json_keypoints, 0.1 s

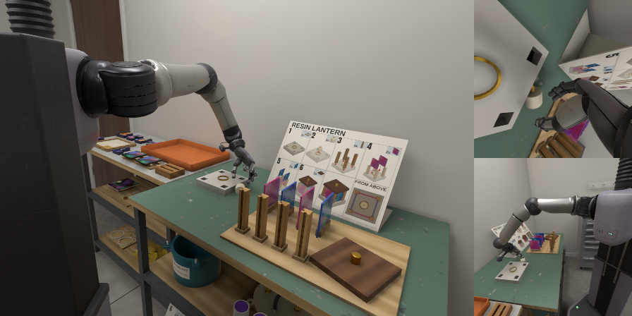R 423 -428 63, -65 24 -72, 3 -94 -34, 46, tips 12 10 105, 20 68 106, 6 69 106, -9 34 56. Base. Camera -490 -349 438, 95 -6 -31, -5 -100 4
{"arm": {"points": [501.3, -457.5, 149.7, 422.5, -397.1, 74.6, 424.3, -459.2, 51.9], "thumb": [12.3, 10.0, 104.8], "index": [19.7, 68.5, 105.5], "middle": [5.7, 69.0, 105.7], "ring": [-8.7, 34.0, 55.9]}, "base": [0.0, 0.0, 0.000]}

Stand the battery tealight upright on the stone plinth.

{"arm": {"points": [500.1, -458.4, 145.4, 421.8, -397.6, 70.2, 423.2, -460.0, 47.6], "thumb": [12.5, 9.8, 104.8], "index": [19.7, 68.6, 105.5], "ring": [-8.7, 33.2, 55.3]}, "base": [0.2, 0.0, 0.000]}
